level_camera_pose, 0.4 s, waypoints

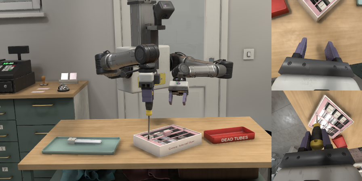R 39 276 1235, 0 100 0, 20 0 98, 31. L 194 370 1552, -19 76 -62, -96 -1 28, 56. Base. Camera 496, -1 19 98, 100 3 0
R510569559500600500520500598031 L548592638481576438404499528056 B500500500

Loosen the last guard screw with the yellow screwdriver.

R510570559500600500436500577021 L549593638481576438404499528056
